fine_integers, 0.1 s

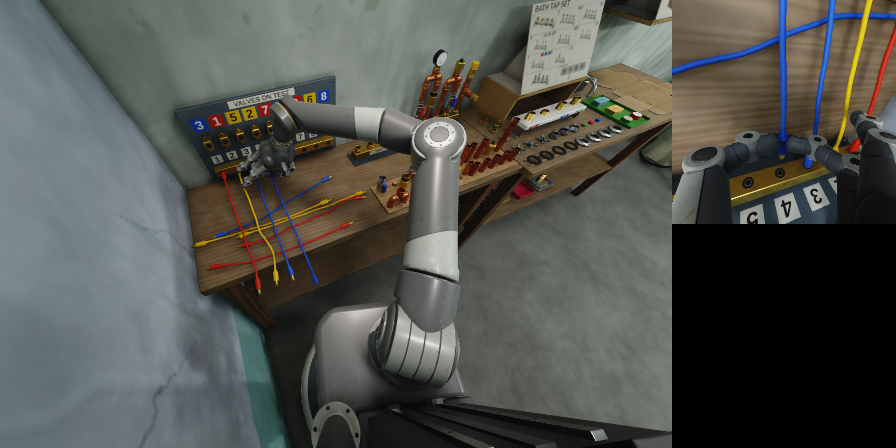R 674 313 64, 16 38 -91, -29 90 33, 6, tips 0 -17 157, 30 95 176, 0 12 160, -30 105 172. Base. Camera 11 149 692, 56 -6 -83, -11 -99 0
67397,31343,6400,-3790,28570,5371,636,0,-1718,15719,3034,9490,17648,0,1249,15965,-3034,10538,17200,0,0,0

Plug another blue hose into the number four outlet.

67393,31348,6399,-3792,28574,5369,0,0,-615,15061,3034,9483,17654,0,-684,14766,-3034,10892,16988,1,0,-2
